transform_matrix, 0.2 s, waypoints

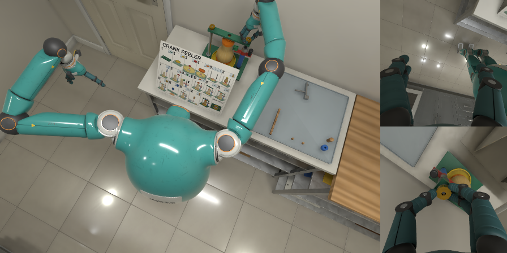R 607 -292 262, 1 1 -100, -45 89 1, 21, tips 0 -21 145, 12 17 146, -12 17 147. L 232 430 277, 0 0 -100, 0 -100 0, 126, tips 0 75 145, 12 -74 147, -12 -74 147. Base. Camera -169 -118 1131, 30 5 -95, 16 -99 0
right matrix: -0.893 -0.451 0.006 0.607 -0.451 0.893 0.009 -0.292 -0.009 0.005 -1.000 0.262; gripper: 0.021; thumb: 0.000 -0.021 0.145; index: 0.012 0.017 0.146; middle: -0.012 0.017 0.147
left matrix: 1.000 0.000 -0.002 0.232 0.000 -1.000 0.000 0.430 -0.002 0.000 -1.000 0.277; gripper: 0.126; thumb: 0.000 0.075 0.145; index: 0.012 -0.074 0.147; middle: -0.012 -0.074 0.147
base: 0.000 0.000 0.000

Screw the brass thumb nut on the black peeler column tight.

right matrix: -0.907 0.421 0.002 0.607 0.421 0.907 0.005 -0.291 0.000 0.006 -1.000 0.263; gripper: 0.006; thumb: 0.000 -0.006 0.140; index: 0.012 0.007 0.143; middle: -0.012 0.005 0.143
left matrix: 1.000 0.000 0.003 0.232 0.000 -1.000 -0.001 0.430 0.003 0.001 -1.000 0.278
